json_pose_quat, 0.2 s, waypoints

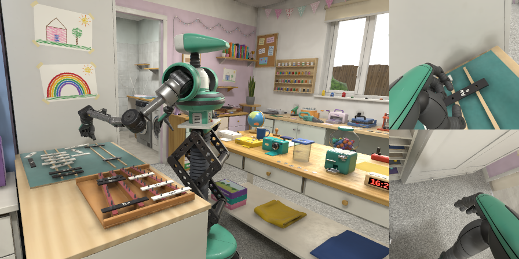R 316 -242 64, -24 -14 -96, 97 1 -24, 96, tips 15 -12 123, 21 106 124, 4 106 125, -13 107 122, -28 104 102. L 585 203 65, -12 -18 -98, -83 55 0, 16, tips 17 -25 107, 17 -69 108, 7 -43 74, -10 -40 66, -21 -39 60. Base. Camera -434 1376 442, 30 -93 -20, -95 -31 3
{"right": {"position": [0.316, -0.242, 0.064], "rotation": [0.036, -0.690, -0.711, 0.135], "gripper": 0.096, "thumb": [0.015, -0.012, 0.123], "index": [0.021, 0.106, 0.124], "middle": [0.004, 0.106, 0.125], "ring": [-0.013, 0.107, 0.122], "little": [-0.028, 0.104, 0.102]}, "left": {"position": [0.585, 0.203, 0.065], "rotation": [0.095, 0.470, -0.876, 0.053], "gripper": 0.016, "thumb": [0.017, -0.025, 0.107], "index": [0.017, -0.069, 0.108], "middle": [0.007, -0.043, 0.074], "ring": [-0.010, -0.040, 0.066], "little": [-0.021, -0.039, 0.060]}, "base": [0.000, 0.000, 0.000]}

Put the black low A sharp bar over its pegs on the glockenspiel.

{"right": {"rotation": [0.032, -0.689, -0.712, 0.133]}, "left": {"position": [0.597, 0.194, 0.045], "rotation": [0.090, 0.473, -0.875, 0.053], "thumb": [0.018, -0.026, 0.106], "middle": [0.007, -0.044, 0.073], "ring": [-0.010, -0.040, 0.065]}, "base": [0.000, 0.000, -0.001]}
